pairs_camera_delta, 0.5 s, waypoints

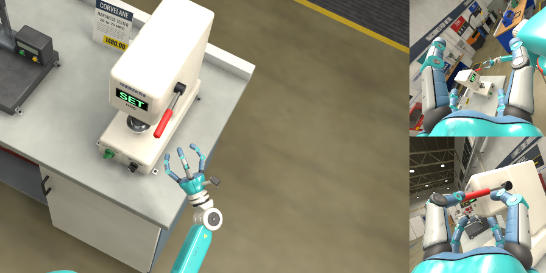R -71 47 1539, -37 -92 -9, -8 -6 100, 62, tips 0 -37 123, 38 0 123, 0 38 123, -37 0 123. L -570 102 972, 95 -7 31, 22 86 -47, 126, tips 0 73 123, 73 0 123, 0 -73 123, -73 0 123. Camera 1682, 17 -49 -85

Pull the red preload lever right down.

done
